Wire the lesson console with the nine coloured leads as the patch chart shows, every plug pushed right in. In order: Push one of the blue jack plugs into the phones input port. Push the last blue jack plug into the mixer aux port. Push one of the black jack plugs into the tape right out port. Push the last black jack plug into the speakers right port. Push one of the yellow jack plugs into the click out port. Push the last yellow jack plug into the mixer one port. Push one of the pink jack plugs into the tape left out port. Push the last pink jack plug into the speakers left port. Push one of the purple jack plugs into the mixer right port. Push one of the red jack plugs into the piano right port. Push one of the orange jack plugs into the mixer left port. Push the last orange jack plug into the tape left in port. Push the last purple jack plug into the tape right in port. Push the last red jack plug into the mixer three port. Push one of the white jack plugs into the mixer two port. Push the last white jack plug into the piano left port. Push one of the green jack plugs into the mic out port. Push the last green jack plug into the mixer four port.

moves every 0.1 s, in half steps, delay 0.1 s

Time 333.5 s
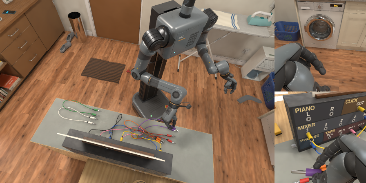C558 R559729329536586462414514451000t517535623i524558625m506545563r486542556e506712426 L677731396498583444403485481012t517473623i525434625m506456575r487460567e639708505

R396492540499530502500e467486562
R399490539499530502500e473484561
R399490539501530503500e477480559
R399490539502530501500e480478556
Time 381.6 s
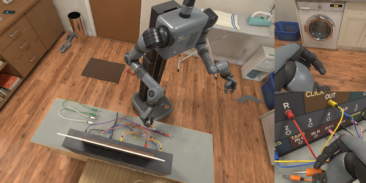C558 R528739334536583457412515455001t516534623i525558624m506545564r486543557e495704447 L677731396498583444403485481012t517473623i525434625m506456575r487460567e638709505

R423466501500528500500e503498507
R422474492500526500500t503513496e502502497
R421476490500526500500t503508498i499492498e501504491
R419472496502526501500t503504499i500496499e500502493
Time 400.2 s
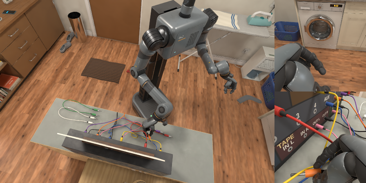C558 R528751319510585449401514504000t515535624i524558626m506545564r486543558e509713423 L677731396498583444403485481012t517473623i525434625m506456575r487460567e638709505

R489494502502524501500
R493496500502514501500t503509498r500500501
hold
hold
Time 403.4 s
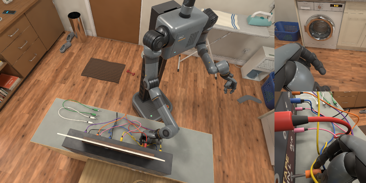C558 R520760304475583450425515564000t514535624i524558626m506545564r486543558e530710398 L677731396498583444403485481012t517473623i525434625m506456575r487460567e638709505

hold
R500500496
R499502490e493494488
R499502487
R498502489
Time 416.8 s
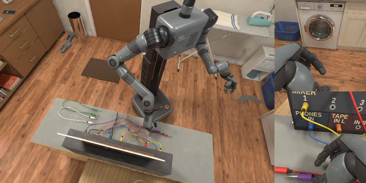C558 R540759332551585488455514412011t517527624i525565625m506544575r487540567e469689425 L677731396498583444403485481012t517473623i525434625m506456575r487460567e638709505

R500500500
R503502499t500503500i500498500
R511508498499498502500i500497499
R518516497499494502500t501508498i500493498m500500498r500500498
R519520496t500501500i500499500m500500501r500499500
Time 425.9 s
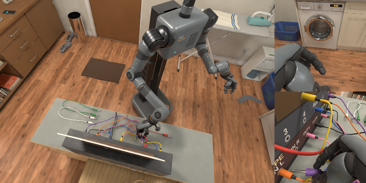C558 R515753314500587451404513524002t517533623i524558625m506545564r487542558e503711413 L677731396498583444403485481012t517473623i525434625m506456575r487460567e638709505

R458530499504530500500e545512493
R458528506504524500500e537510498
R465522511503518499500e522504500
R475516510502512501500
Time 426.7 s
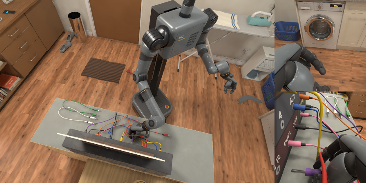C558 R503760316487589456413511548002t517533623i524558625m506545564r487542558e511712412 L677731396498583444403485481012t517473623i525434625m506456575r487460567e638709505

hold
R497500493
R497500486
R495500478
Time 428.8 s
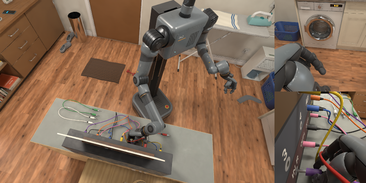C558 R501761306487588454412512547002t516533623i524558625m506545564r487542558e512711404 L677731396498583444403485481012t517473623i525434625m506456575r487460567e638709505

Rt501510497i499490496
Rt502513496i499487495
Rt503518494i499482492
R500500496t503521493i498480491m500500499r500501499
R500500493
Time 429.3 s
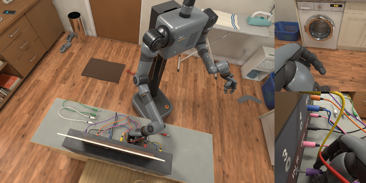C558 R501761306487588454413512547000t516534623i524557625m506545564r487542557e512711404 L677731396498583444403485481012t517473623i525434625m506456575r487460567e638709505

R499500490
R501500487i498479491
R500500486
R499502487
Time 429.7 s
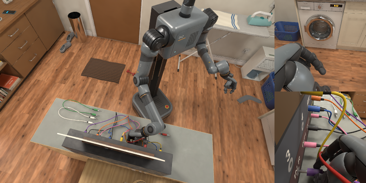C558 R501760305487588454413512547000t514536623i524557625m506545564r486543556e512711403 L677731396498583444403485481012t517473623i525434625m506456575r487460567e638709505

hold
hold
R501502498
R500502500t504517494i498481492
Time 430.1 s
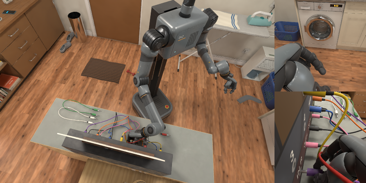C558 R501760305487588454413512547000t514535623i524557625m506545564r486543556e512710402 L677731396498583444403485481012t517473623i525434625m506456575r487460567e638709505

R500502500t504512496i499487494m500500502r500499502
Rt503503499i500497498m500500506r500497506
Rt502496501i500504500m500498509r500499506
Rt502496500i500505500m500499508r500498507
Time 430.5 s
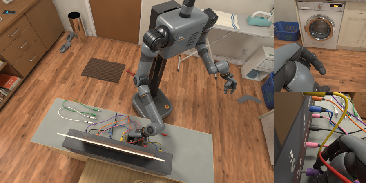C558 R501760305487588454413512547001t515534623i525558625m506544568r487541560e512711403 L677731396498583444403485481012t517473623i525434625m506456575r487460567e638709505

Rt502496500m500500506r500499505
Rt501497500i500503500
hold
R499500502
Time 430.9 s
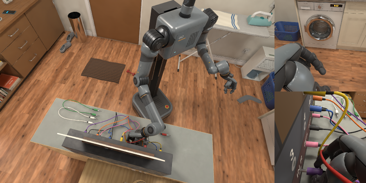C558 R501760304487588454412512547007t517530623i525563625m506544575r487540566e512711403 L677731396498583444403485481012t517473623i525434625m506456575r487460567e638709505

R500500507497504498500
R503502514492510495500t500505499i500496499m500500499
R504504519488512492500t500509498i499492498m500500497r500500497
R504506519488514492500t500510497i499491497
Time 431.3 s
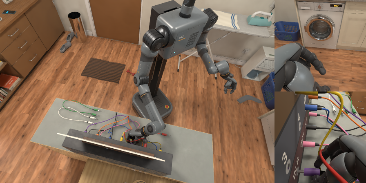C558 R501761306488586451415516550004t517532623i525561624m506544575r487540566e513711405 L677731396498583444403485481012t517473623i525434625m506456575r487460567e638709505

R504506517489512495500t501508498i500493498m500500497r500500497
R504508512491508496500t501506498m500500497r500500497
R500506504495504497500t501501500i500500501m500500497r500500497
Rt500501500m500500497r500500497
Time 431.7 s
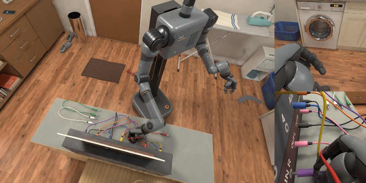C558 R502761309487583445420524555000t517537622i524555623m506544570r487540561e514712409 L677731396498583444403485481012t517473623i525434625m506456575r487460567e638709505

Rt500500501m500500497r500501498
Rt500502500i500499499
Rt501507499i500494498m500500498r500501499
Rt501508498m500500497r500501499
Rr500501498
Rt501507498i500494498m500501498
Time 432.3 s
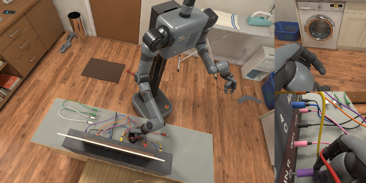C558 R502761309487583445420524555000t517537623i524555623m506544565r487541559e514712409 L677731396498583444403485481012t517473623i525434625m506456575r487460567e638709505

R500504500r500501498
Rm500501499
Rt501510497i499492497
R499502497t502515494i499487494
R499502494t502516494i499486494
R499502490
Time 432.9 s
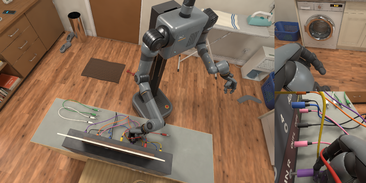C558 R502761309487583446420524555000t516539622i524554623m506545564r486543556e514712409 L677731396498583444403485481012t517473623i525434625m506456575r487460567e638709505

R500502486
R500502478i499485493e515500484
R499502476e519500481
R498504473t504512496i499487495
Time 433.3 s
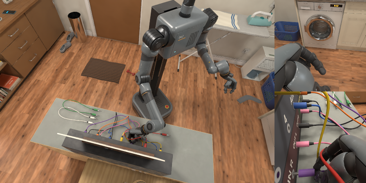C558 R502761308487583446420523556000t514540622i524554623m506545564r486543556e516712407 L677731397498583444403485481012t517473623i525434625m506456575r487460567e638709505

R497504467t503507498i499492497m500499501r500500501
R497506467t503501500i500497499m500499502r500499502
R500506471t503502500m500499504r500499504
R498506477
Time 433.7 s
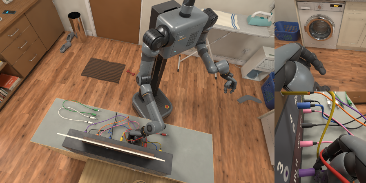C558 R502761305487583446421523556000t515540622i524556624m506544566r487542559e517712405 L677731397498583444403485481012t517473623i525434625m506456575r487460567e638709505

Rm500500503r500499503
Rm500500502
Rm500500502
Rr500500501
R500506488
R502506494
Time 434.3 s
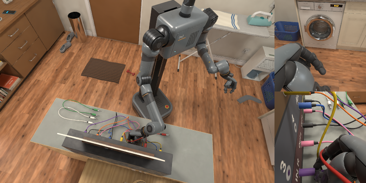C558 R502761305487583446420523556000t515540622i524557624m506544569r487541562e517712404 L678731397498582444403485481012t517473623i525434625m506456575r487460567e638709505

R502508497t502498500i500498499m500500502r500500501
Rt501492501i500504501m500500504r500500503
Rt501488501i501509501m500500505r500499504
R503504495t501489501i501508501
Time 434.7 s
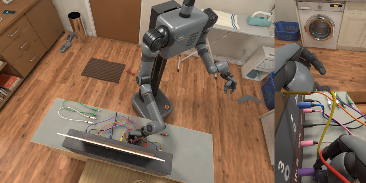C558 R502761305487583446420524555000t516535623i525559625m506544573r487541564e517712405 L677731396498583444403485481012t517473623i525434625m506456575r487460567e638709505

R501500498t501491501i501507500r500500502
R501498503
R502494508t500496500i500503500
R503486514t500498500
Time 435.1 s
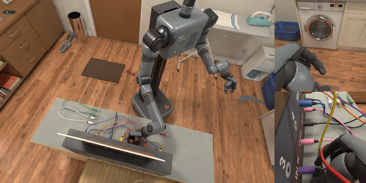C558 R502761305487583446420524555014t517525624i525567625m506544575r487540567e517712406 L677731396498583444403485481012t517473623i525434625m506456575r487460567e638709505

R505474525t500503500i500500499
R508464536t500512498i499491498m500500498r500500498
R514464552500496500500t501519495i499484495m500500497r500500497
R522470566500492500500t502519494i499483495m500500497r500500497
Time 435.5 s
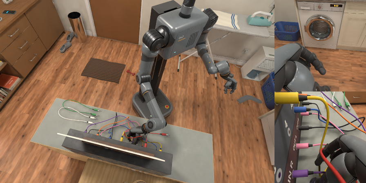C558 R504755311488583446420524554006t517531623i525563623m506544574r487540566e517714414 L677731396498583444403485481012t517473623i525434625m506456575r487460567e638709505

R528482582501486503500t500492502i501506503m500500502r500500502e488502585
R533492590501480503500t499486504e482496598
R536498588499476502500i501511503e480490601
R538500577500472500500e479484591
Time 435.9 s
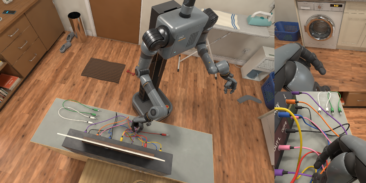C558 R510752329494583444413523544007t517530623i525564625m506544575r487540567e513713434 L677731396498583444403485481012t517473623i525434625m506456575r487460567e638709505

R536500559501470503500e472480570
R533502538501466503500e457478548
R534504524502464501500e452478534
R533502519502462501500
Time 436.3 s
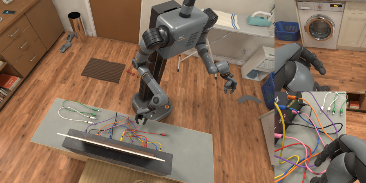C558 R518752341505583444405521522011t517527624i525566625m506544575r487540567e505708446 L677731396498583444403485481012t517473623i525434625m506456575r487460567e638709505

R532502516499462502500
R532502513499462502500
R531500511499462502500
R529500507501462503500e458480506
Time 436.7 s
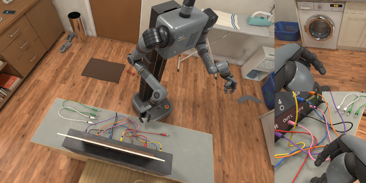C558 R526753345519583448402519495012t517527624i525566625m506544575r487540567e498704450 L677731396498583444403485481012t517473623i525434625m506456575r487460567e638709505

R529502502501462503500e458482499
R531502501500462500500e462482497
R531502501500462500500e464482493
R531500501501462503500e464482489
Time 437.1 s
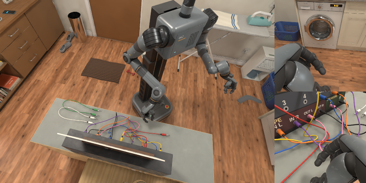C558 R533753346532583455407518467012t517527624i525566625m506544575r487540567e489700450 L677731396498583444403485481012t517473623i525434625m506456575r487460567e638709505

R529500500501462503500e464484486
R530502498499462502500e466484483
R529502495499462502500e466484478
R529502492502462501500e467484474
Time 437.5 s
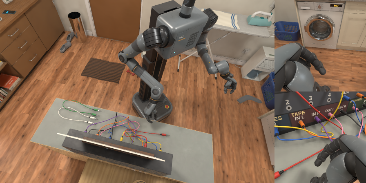C558 R540754346541584465420515443012t517527624i525566625m506544575r487540567e482697446 L677731396498583444403485481012t517473623i525434625m506456575r487460567e638709505

R529500488502462501500e469486466
R530500483499462502500e469486459
R527502477499462502500e469486452
R524502470501462503500e472486444
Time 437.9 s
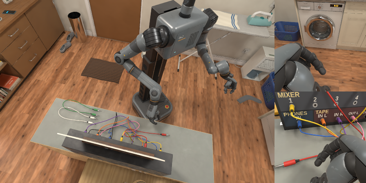C558 R546754344548585478438514422012t517527624i525566625m506544575r487540567e476694437 L677731396498583444403485481012t517473623i525434625m506456575r487460567e638709505

R524502466501464503500e473484438
R523502465500464500500
R517508463500470500500
R508512458500478500500
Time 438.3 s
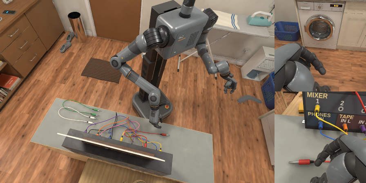C558 R551755337551586491461513409012t517527624i525566625m506544575r487540567e471691424 L677731396498583444403485481012t517473623i525434625m506456575r487460567e638709505

R500518455
R494520453500496500500
R494516465
R495510478
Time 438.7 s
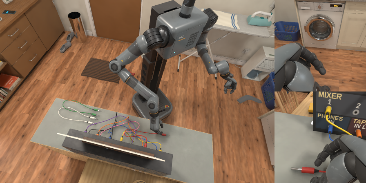C558 R551758328551586495468513406012t517527624i525566625m506544575r487540567e472691416 L677731396498583444403485481012t517473623i525434625m506456575r487460567e638709505

R497504491
hold
hold
hold
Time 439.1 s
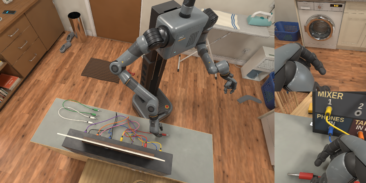C558 R551759326551586495468513406012t517527624i525566625m506544575r487540567e473692415 L677731396498583444403485481012t517473623i525434625m506456575r487460567e638709505

R504510500t500503500i500498500
R510520499502502501500
R516526498502504501500t500507499i499495499m500500498r500500498
R517528499t500501500i500499500m500499500r500499500
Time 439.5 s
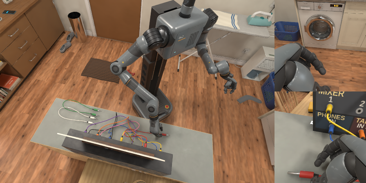C558 R552762326551586495467514407008t517529624i525564625m506544575r487540567e476694415 L677731396498583444403485481012t517473623i525434625m506456575r487460567e638709505

R514526500t500504499i500497499m500500499r500500499
R510520499t500498500i500500501m500500501r500500501e512510496
R506514499e508506495
R503512499e506506499
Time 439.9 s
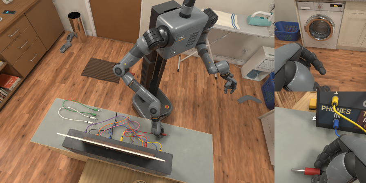C558 R555767325551586494466514407005t517532623i525562625m506544575r487540566e479697415 L677731396498583444403485481012t517473623i525434625m506456575r487460567e638709505

Re504504500
R502504501i500501500
hold
Rt500502500i500497500
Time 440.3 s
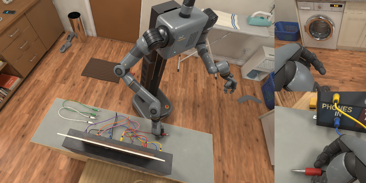C558 R555768325551586494466513407006t517530623i525562625m506544575r487540567e479698415 L677731396498583444403485481012t517473623i525434625m506456575r487460567e638709505

Rt500504500i500495500
Rt500504500
Rt500504500i499494500
Rt501502499i500496498
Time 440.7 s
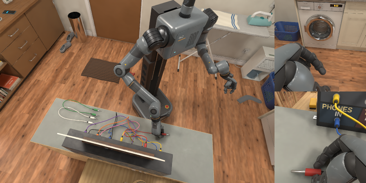C558 R555768325551586494466513407002t517532624i525559626m506544575r487540567e479698415 L677731396498583444403485481012t517473623i525434625m506456575r487460567e638709505

Rt501506498i500493497m500500498r500500498
Rt501510497i499490496m500500497r500500497
Rm500500497
Rt501511497m500500497r500500497
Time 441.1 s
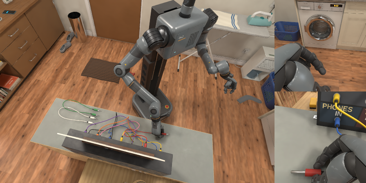C558 R555768325551586494466514407001t516532623i524557625m506544572r487540564e479698415 L677731396498583444403485481012t517473623i525434625m506456575r487460567e638709505

Rt501510497m500500497r500500497
Rm500500497r500500497
hold
Rm500500497r500500497
Rt502512497i499489496m500500497
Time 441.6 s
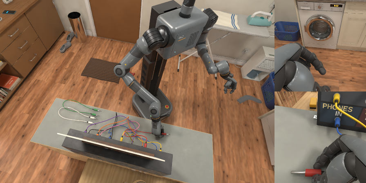C558 R555768325551586494466514407001t516533623i524557625m506544569r487540561e479698415 L677731396498583444403485481012t517473623i525434625m506456575r487460567e638709505

Rt502514496i499487495m500500497r500501497
Rt502515496m500500497
R500502500i499487495
R500500500m500501498r500501499
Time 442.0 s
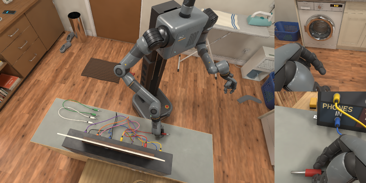C558 R555768325551586494466514407001t516533623i524557625m506544565r487541557e479698415 L677731396498583444403485481012t517473623i525434625m506456575r487460567e638709505

hold
R497500501
R497494501499502502500t503512496i499488495r500501500
R496486500499504502500t503511497i499489496
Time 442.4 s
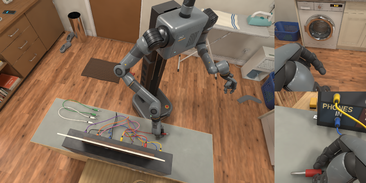C558 R555767325551586494466514407001t515534623i524557625m506545563r487542557e479698415 L677731396498583444403485481012t517473623i525434625m506456575r487460567e638709505

R493468500500508500500t503506498i499493497
R489454502500512500500i500494498m500500501e484488506
R482450505500518500500
R477452509500522500500r500500501
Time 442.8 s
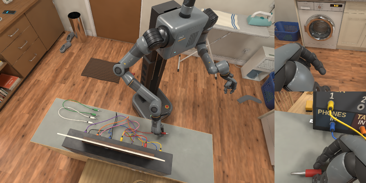C558 R553760326550586490459513410002t516533623i524558625m506545564r486543557e477696417 L677731396498583444403485481012t517473623i525434625m506456575r487460567e638709505

R472460510500528500500t503507498i500493497
R468466513500532500500
R466470516500536500500t502509498i499491497
R465474518499538502500t502510498i499490497r500500499e512510534
